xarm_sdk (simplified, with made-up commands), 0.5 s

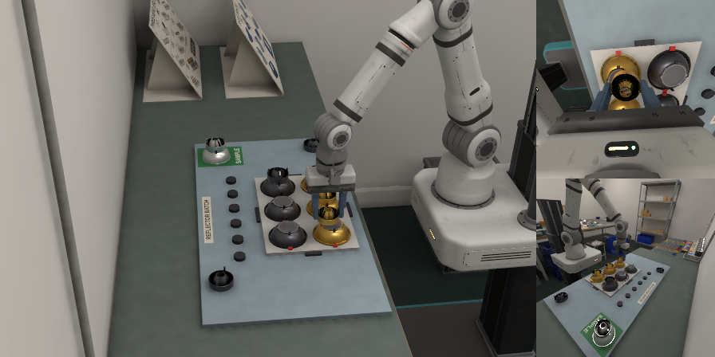R 446 130 87, 0 0 -100, 100 -1 0, 51. Base. Camera 772 1612 1166, -10 -83 -54, -99 12 0
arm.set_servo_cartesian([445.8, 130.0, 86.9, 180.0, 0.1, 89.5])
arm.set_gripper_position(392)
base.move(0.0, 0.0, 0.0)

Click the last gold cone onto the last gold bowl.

arm.set_servo_cartesian([445.8, 132.1, 82.5, 180.4, 0.0, 89.0])
arm.set_gripper_position(326)
base.move(0.1, 0.0, 0.0)
